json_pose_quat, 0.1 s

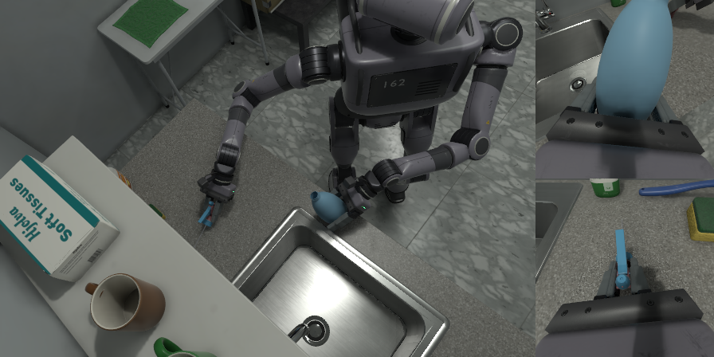R 394 -632 34, 65 -45 -61, -51 -86 9, 22. L 442 -266 57, 32 -81 -50, -94 -21 -27, 76. Camera 793 -303 1126, -42 -11 -90, 6 99 -15
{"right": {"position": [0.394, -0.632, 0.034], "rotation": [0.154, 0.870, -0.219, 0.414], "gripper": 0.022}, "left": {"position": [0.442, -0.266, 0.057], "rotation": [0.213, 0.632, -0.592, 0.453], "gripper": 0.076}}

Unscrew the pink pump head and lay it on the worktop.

{"right": {"position": [0.393, -0.632, 0.032], "rotation": [0.148, 0.877, -0.221, 0.400], "gripper": 0.050}, "left": {"position": [0.442, -0.267, 0.057], "rotation": [0.213, 0.632, -0.592, 0.452], "gripper": 0.069}}
